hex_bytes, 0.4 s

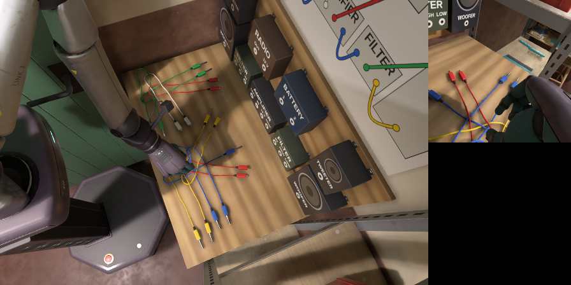R -52 796 197, 31 94 14, 60 -8 -79, 12, tips 15 28 125, 16 66 125, 6 43 75, -10 40 66, -22 39 59. Base. Camera 892, 4 95 30, 100 -4 0

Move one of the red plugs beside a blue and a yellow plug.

9CB8EA93669498AAC0E07800800800800800800800800800800800800800800800800800800
